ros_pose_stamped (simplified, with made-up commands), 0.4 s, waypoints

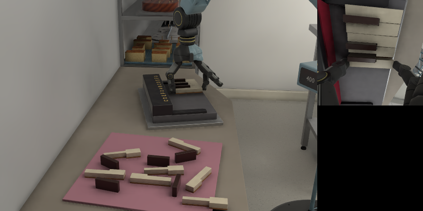R 429 -440 69, -3 1 -100, -97 23 3, 105, tips 0 -62 176, 30 126 155, 0 66 179, -30 123 158. Base. Camera 1117 880 610, -36 -85 -39, -92 39 0
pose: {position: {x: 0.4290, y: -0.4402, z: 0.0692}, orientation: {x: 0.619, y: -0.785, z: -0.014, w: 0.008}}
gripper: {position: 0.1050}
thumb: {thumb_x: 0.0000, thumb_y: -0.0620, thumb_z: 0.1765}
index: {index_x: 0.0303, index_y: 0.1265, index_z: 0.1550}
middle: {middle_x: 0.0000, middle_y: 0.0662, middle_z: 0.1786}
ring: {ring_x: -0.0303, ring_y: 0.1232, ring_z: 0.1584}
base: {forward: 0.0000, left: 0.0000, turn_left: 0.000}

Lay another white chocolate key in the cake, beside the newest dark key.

pose: {position: {x: 0.4276, y: -0.4462, z: 0.0662}, orientation: {x: 0.619, y: -0.785, z: -0.014, w: 0.008}}
gripper: {position: 0.0901}
thumb: {thumb_x: 0.0000, thumb_y: -0.0554, thumb_z: 0.1767}
index: {index_x: 0.0303, index_y: 0.1266, index_z: 0.1549}
middle: {middle_x: 0.0000, middle_y: 0.0571, middle_z: 0.1787}
ring: {ring_x: -0.0303, ring_y: 0.1254, ring_z: 0.1562}
